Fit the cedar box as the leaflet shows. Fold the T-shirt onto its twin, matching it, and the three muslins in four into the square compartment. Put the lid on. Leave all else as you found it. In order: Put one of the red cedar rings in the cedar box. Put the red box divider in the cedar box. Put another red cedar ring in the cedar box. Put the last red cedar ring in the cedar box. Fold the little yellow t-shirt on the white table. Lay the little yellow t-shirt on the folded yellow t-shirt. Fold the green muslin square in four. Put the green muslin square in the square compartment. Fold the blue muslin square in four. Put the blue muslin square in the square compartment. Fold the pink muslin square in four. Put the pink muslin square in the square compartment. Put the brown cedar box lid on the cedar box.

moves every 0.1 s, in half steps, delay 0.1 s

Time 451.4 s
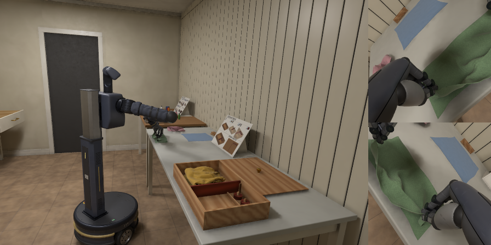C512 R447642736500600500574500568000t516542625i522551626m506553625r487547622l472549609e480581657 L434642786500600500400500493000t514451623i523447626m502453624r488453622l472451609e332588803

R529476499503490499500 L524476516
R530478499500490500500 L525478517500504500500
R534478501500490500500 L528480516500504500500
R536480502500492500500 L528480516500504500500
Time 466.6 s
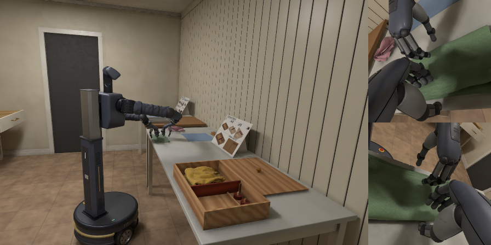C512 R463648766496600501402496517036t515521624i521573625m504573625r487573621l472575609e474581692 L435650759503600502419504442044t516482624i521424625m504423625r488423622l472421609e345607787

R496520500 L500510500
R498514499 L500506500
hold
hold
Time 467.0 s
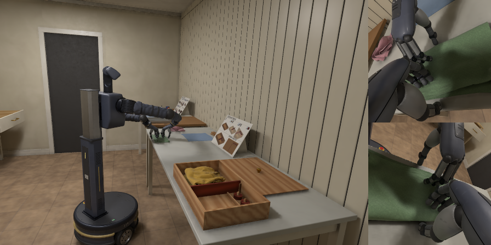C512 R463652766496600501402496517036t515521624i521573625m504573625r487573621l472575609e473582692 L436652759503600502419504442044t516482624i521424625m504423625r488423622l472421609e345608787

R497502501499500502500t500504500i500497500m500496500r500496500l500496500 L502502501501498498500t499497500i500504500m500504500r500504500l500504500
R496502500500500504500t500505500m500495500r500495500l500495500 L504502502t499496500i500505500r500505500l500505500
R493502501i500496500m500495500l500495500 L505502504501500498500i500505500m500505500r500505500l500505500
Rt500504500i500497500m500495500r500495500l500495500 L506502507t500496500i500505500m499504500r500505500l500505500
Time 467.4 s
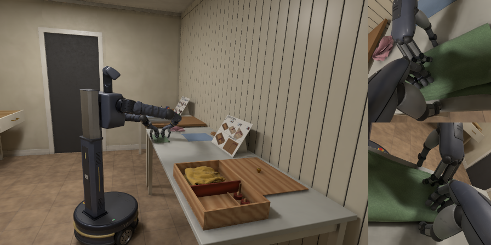C512 R462652766494600502402494517031t515524624i521570625m504569625r487569621l472571609e473583693 L436652759504600503419505441039t515481624i521428625m505427625r488427622l472425609e345608787

R493504501498500504500t500504500i500497500m500495500r500495500l500495500 L506502507503500499500t501496500i500505500m499504500r500505500l500505500
R493504501500500504500i500497500m500495500r500495500l500495500 L504502506i500505500m500504500r500505500l500505500
R493504501500500504500t500505500i500497500m500495500r500495500l500495500 L505504504502500496500t500496500i500505500m500505500r500505500l500505500
R493504501500500504500t500505500i500497500m500495500r500495500l500495500 L507504505502500496500t500496500i500505500m500505500r500505500l500505500
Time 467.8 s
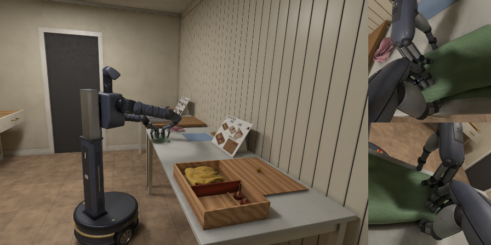C512 R461652767493600502402493517023t515526624i521566625m504563625r487563621l472565609e473583693 L437652760505600504419506442031t515478624i521434625m504432625r488433622l472431609e346608787

R493504501501500507500t500505500i500496500m500495500r500495500l500495500 L504504506503500497500t500495500i500505500m500505500r500505500l500505500
R493504501501500507500t500506500m500495500r500495500l500495500 L504504506i500505500m500505500r500505500l500506500
R496506500501500507500t500506500i500496500m500495500r500495500l500494500 L504504506503500497500t500495500i500505500m500505500r500505500l500506500
R496506500501500507500t500506500i500496501m500495500r500495500l501494500 L506504507504500495500t500494500i500505500m500505500r500505500l501506500
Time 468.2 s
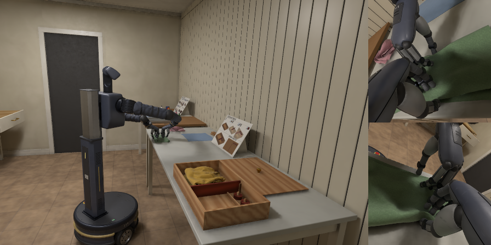C512 R459652767489599503402489517013t515531625i521562625m504556625r487557622l472559609e473584693 L438652760507600505419509442022t515476624i521440626m504438625r488439622l472438609e346608787

Rt500507500m500495500r500495500l501494500 L504506506504500495500t500494500i500506500m500505500r500505500l501506500
Rt500507500i500495500m500495500r500495500l500494500 L504506506504500495500t500494500i500506500m500505500r500505500l500506500
Rt500507500i500493500m500495500r500495500l500495500 L502506505504498495500t500493500i500506500m500505500r500505500l500506500
Rt500508500i500493500m500495500r500495500 Lt500492500i500507499m500505500r500505500l500506500
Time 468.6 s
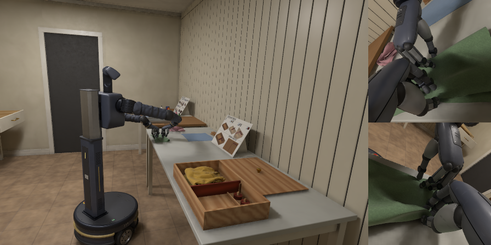C512 R459652767487599503402486517001t515537626i521556626m504550626r487550622l472550610e472585693 L439651761511599508420514442010t514471625i521447626m504445625r488446622l472447610e345608787

Rt500509499i500493499 L501508503501500498500t501492499i500507498m500505500r500505500
Ri500492498m500498499 Lt501492499m500505500r500505500
Rt501521492i499488495m501493496 Lt501492499m500505499
Rt503534485i498481492m501489494 Lm500504500
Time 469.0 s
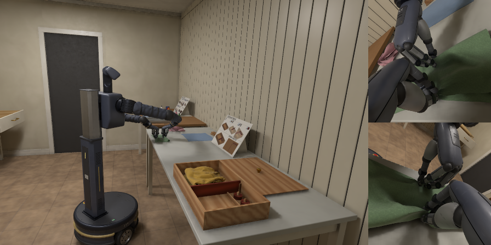C512 R459651767487599503402486517000t515538627i521554627m504550627r487547622l472549609e472585693 L439652761512599508420514442000t515464625i521453625m504450626r488452622l472451609e345609787

Rt505544476i498475488m502486492 Lt500494500
Rt505543477i496476489 Lt500493500
Ri494477489 Lt500493499
Lt501491499i500499500
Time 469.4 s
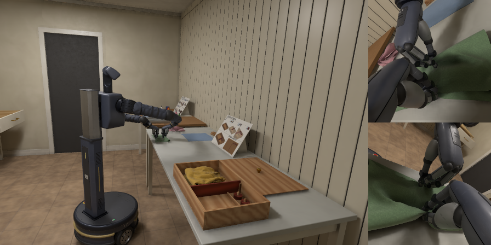C512 R459652767486599503402486517000t515541625i522553627m501550626r487547622l472549609e472585693 L440652761512599508420515442000t514461626i522451625m504453626r488453622l472451609e345609787

Lt502483494i499507497m501504497
L499506502t504470486i498515493m501508495
Lt506460478i497523489m501511494
hold
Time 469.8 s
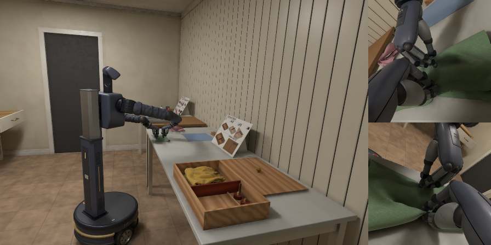C512 R459652767486599503403486517000t515541625i523553627m501550626r487547622l472549609e472585693 L440652761512599509420515442000t514454624i520448626m504454625r488453622l472451609e345609787

Lt506464480i498525488
Lm500510494
L500502500
R502496501498500504500 L498496499501500498500
R504488500499500508500e500494506 L496488498504500495500
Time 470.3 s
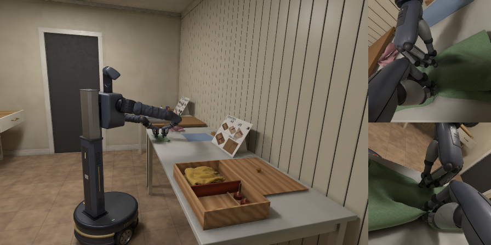C512 R459651767485599503403485517000t515542625i523553627m502549626r487547622l472549609e472585693 L439651761512599509420515442000t515453624i522450626m505454625r488453622l472451609e345609787

R504482500501500509500 L496482498505500493500e499492508
R502480501503500508500 L498478499505500493500m500510494
R502486501502500505500i496476488 L498486499
L498496499501500498500
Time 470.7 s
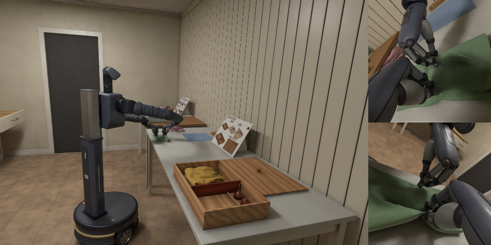C512 R459648767480598504404480517000t515542625i523554627m502548626r487547622l472549609e473584693 L439648761516598512421520443000t514452624i522450626m504454625r488453622l472451609e344608788

Lt501505501i499500500m500496500r500496500l500497500
Rm503488494 Ll500496500
hold
L500500500t501497499i499504498m501499500
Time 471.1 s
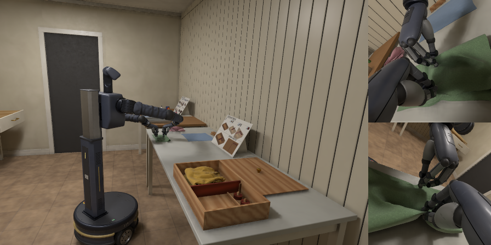C512 R459648767479598504404479517000t516543625i522554627m504549626r487547622l472549609e472584693 L439648761517598512421521443000t514457624i522448626m504451625r488449622l472448609e344608788

Lt502490496i499507497m501501499
Rm500487492
Lt501494498i499505499m500501500
Lt500499499i500503499m499500500
Li500503499
Lt500499499i500502499
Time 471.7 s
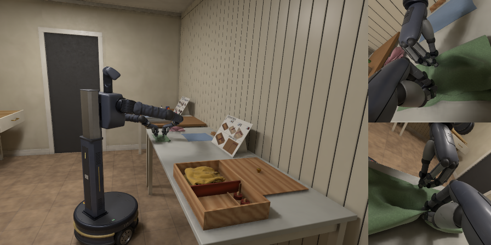C512 R459648767480598504404479517000t516543625i523554627m505550626r487547622l472549609e472584693 L439648761517598512421521443000t514457624i522448626m503450625r488449622l472447609e344608788

Lt501498499i500502499
Lt501497499
Lt500499500i500501500m500498501r500498500l500498500
R500500500501500503500 L500500500499500502500t500510501i500491501m499491501r499491500l498490501
R502502501500500504500 L499500502498502504500t500523501i501480501m500478502r499480501l499479501
R502504501501500507500 L501498503496504505500t500526500i500476500m501477501r500478500l501481500
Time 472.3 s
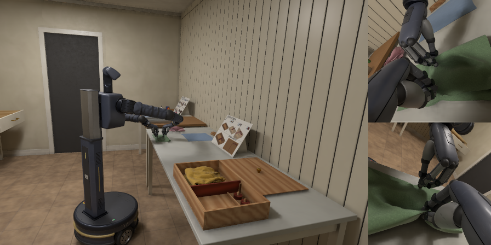C512 R459648767478598504404478517000t516543625i523554627m505550626r487547622l472549609e472585694 L439648761516598512420520443002t514461624i522444626m503445625r487443622l471441610e344607788

R503506499503500510500 L501498503495504507500i499483499m501485499r501485499l501486499
R503506499501500509500 L499498502495504507500m501492499r501492499l501492499
R504504502501500509500 L500498500495504507500t501503500
R503504499503500510500 L499498502495504507500t501500501
